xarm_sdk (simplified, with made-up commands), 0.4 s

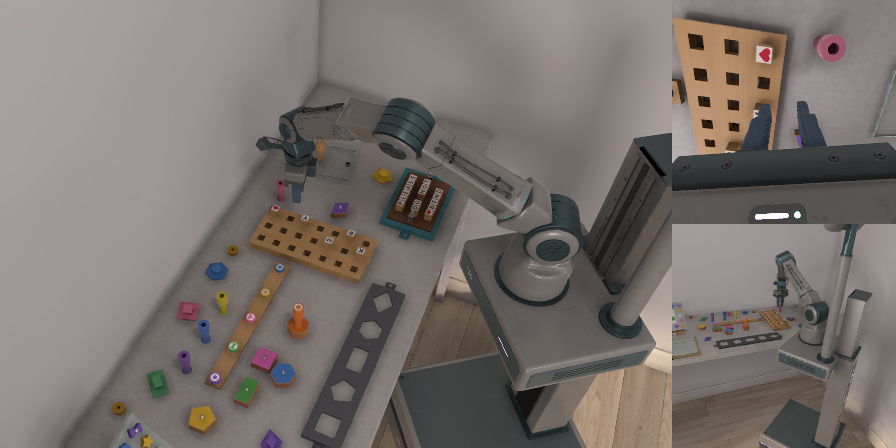R 500 -397 91, -1 0 -100, -38 -92 0, 28. Base. Camera 771 822 1413, -19 -63 -75, -97 24 5
arm.set_servo_cartesian([499.5, -397.1, 91.0, -180.0, 0.5, -22.5])
arm.set_gripper_position(213)
base.move(0.0, 0.0, 0.0)

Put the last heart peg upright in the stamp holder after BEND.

arm.set_servo_cartesian([552.0, -399.1, 69.2, -180.4, 0.2, -34.8])
base.move(0.1, 0.0, 0.0)
